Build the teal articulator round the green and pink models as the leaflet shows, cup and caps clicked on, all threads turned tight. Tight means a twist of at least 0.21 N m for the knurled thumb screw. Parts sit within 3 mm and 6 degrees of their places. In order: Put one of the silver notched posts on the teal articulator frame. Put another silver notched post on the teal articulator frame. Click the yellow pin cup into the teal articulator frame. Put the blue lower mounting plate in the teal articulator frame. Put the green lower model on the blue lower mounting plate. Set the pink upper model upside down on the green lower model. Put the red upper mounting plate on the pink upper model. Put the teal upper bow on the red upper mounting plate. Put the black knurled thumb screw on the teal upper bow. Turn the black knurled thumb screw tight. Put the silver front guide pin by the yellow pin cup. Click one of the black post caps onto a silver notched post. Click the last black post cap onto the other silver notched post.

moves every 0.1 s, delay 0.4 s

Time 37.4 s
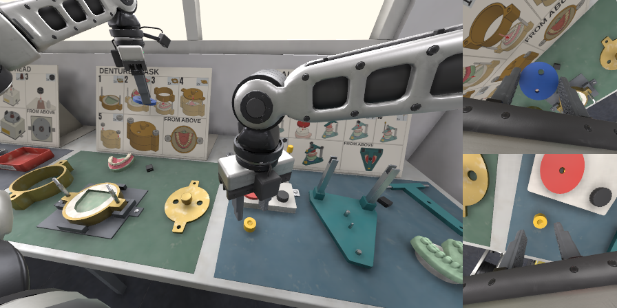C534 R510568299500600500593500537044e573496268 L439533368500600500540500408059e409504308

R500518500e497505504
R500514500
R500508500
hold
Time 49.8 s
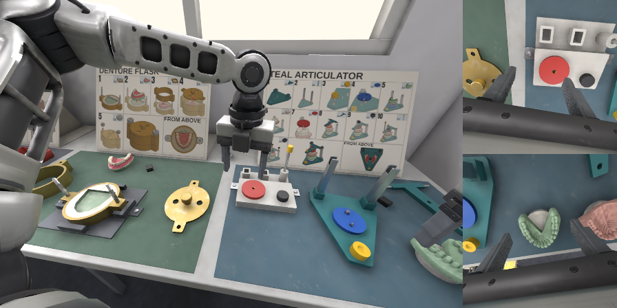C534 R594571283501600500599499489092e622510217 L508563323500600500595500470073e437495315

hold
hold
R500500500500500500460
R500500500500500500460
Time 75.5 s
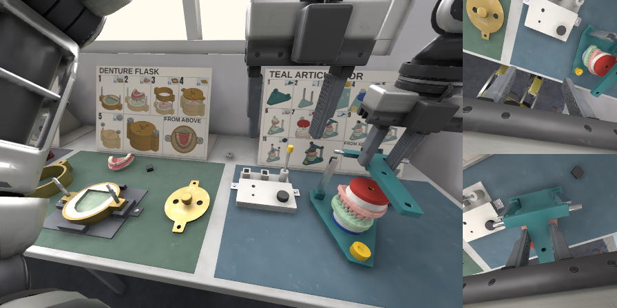C534 R565546306500600500596500471030e606504249 L518524298500600500600500497072e449488312

hold
R500502501
R500504501499501500500
R500505501
R500505500
R500505500
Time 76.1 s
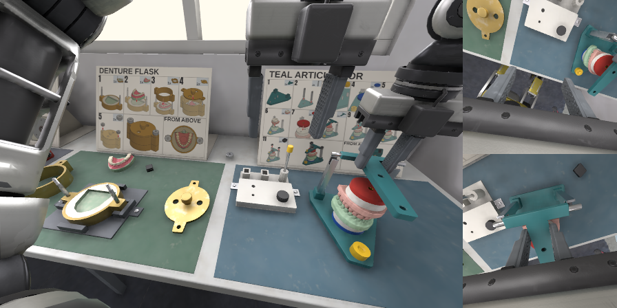C534 R565546306500600500596500471030e607505249 L518524298500600500600500497072e450488312

R500505500
R500505500
R500504500
R500504500
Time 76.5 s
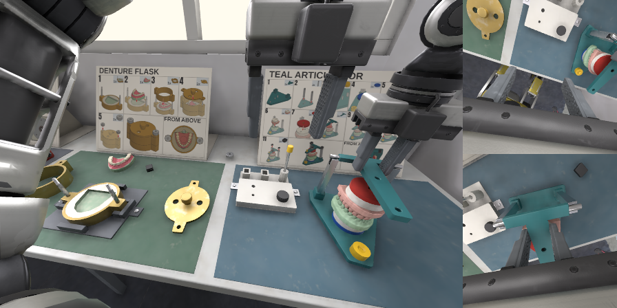C534 R565548307500600499595500470030e607506249 L518524298500600500600500497072e450488312

R500505500
R500504500
hold
hold
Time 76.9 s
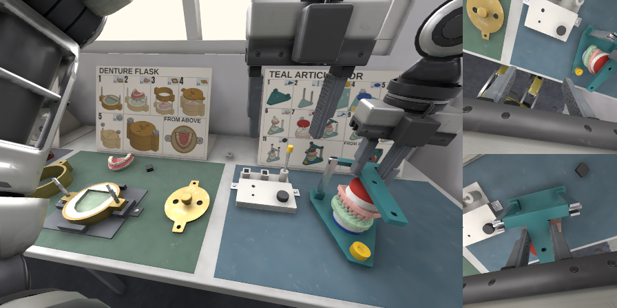C534 R565550307500600499595500470030e607507250 L518524298500600500600500497072e450488312

R500501500500500500514
hold
hold
hold
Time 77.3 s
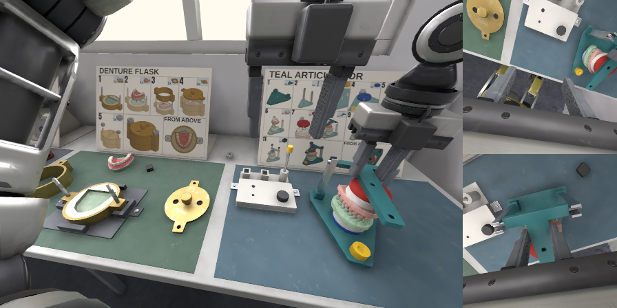C534 R565551307500600499595500470030e607507250 L518524298500600500600500497072e450488312

R500494500 L501504501500499500496
R501481500 L505513505500496500500
R505468498 L509524511500492500492
R513461494e499483489 L513535516500489500500
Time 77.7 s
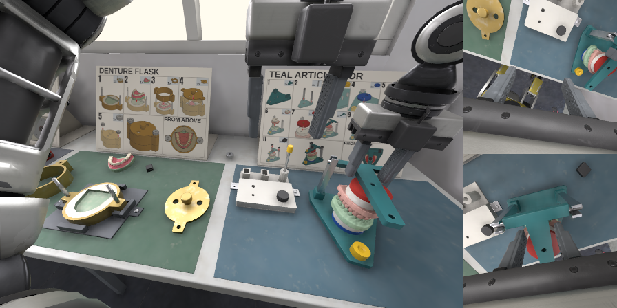C534 R565552307500600499595500470044e607507250 L518524298500600500600500497072e450488312

R525465489e505486482 L516543519500486500492
R539479483e514491471 L517547521500485500500
R550495478e520499465 L518547521500485500493
R554505476e523509462 L517544519500486500500
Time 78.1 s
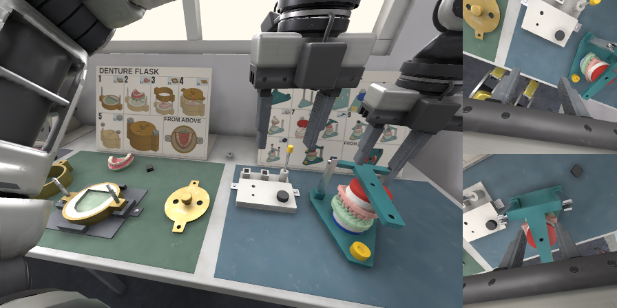C534 R568540306500600500595500470044e607502247 L522534302500600500600500508060e452491314

R555511476e523517463 L513539516501488499500
R555513475e520518465 L508531510501493499500
R553513476e516517467 L503520505500497500500
R549512478 L501509501500499500500
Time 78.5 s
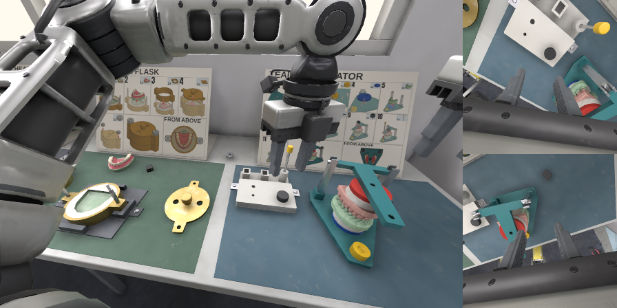C534 R587535297500600500595500470044e614502233 L529554311499600499596501530045e458499318

R542510482
R531507487 L500500500
R519504492
R509502496
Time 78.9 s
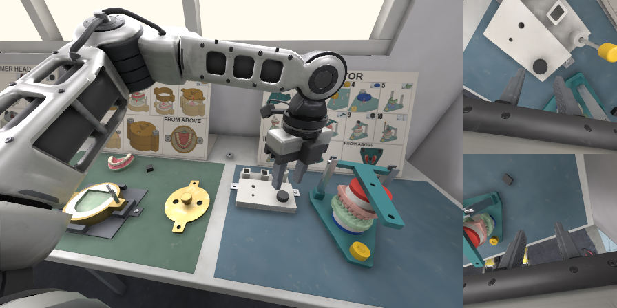C534 R610541286500600500595500470044e621510219 L531564314500600500593500536045e460503320

hold
hold
L500511500
L500522501500499500500
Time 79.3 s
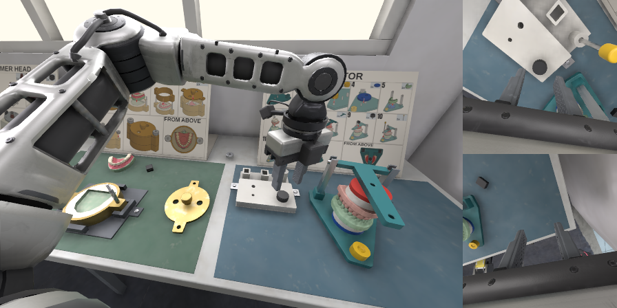C534 R620543282500600500596500470044e623513215 L531564314500600500593500536045e460503320

L500525501
L500520500
R500499500501500500500 L500512499
L500504500
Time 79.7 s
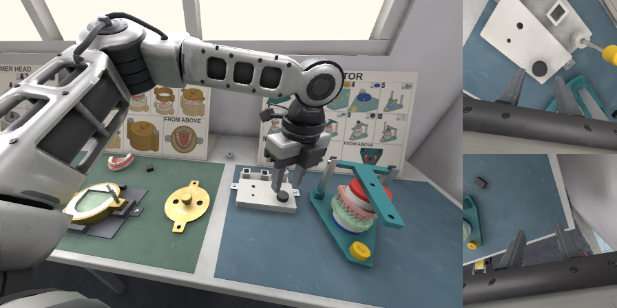C534 R620543282500600499595500470044e623513215 L531569314500600500593500537045e460505321

hold
L500500500500500500460
L500500500500500500460
L500500500500500500460
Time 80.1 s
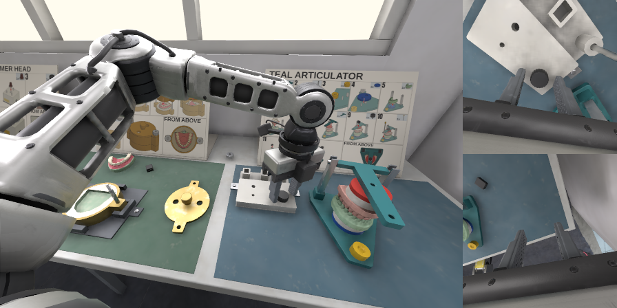C534 R620543282500600500595500470044e623513214 L531574314500600500593500537045e461507322

hold
hold
hold
L500487500
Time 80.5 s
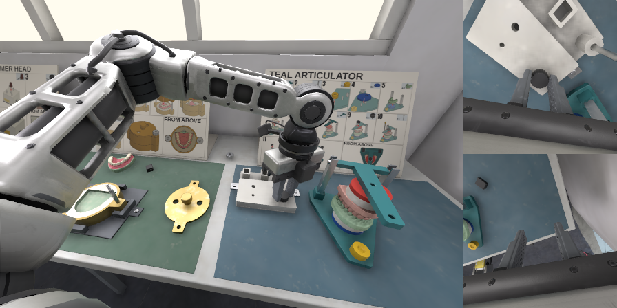C534 R620543282500600500595500470044e623513214 L531574314500600500593500537026e461507322

L501472499
L504462498500499500500e500481492
L508458496500496500500
L517457492500492500500
L527460488500489500500
L537467483500484500500
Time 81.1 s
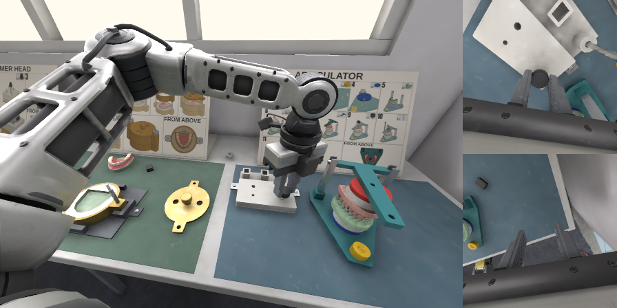C534 R620543282500600500595500470044e623513214 L532567314500600500593500537026e460503320

L544474480500481500500
L546480479500480500500e546490472
L543485480500481500500e543493470
L532495485500486499500
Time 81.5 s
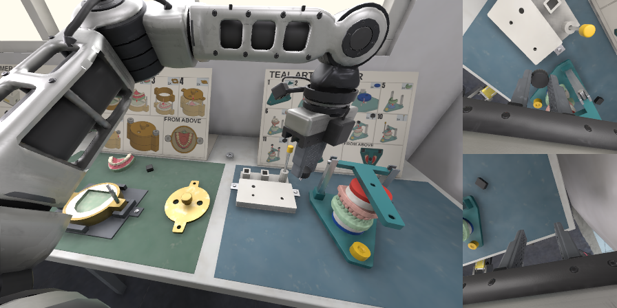C534 R620543282500600500595500470044e623513214 L541549310500600500587500550026e471495314

L520505492500492499500
R499500500 L509507498500496499500
hold
hold
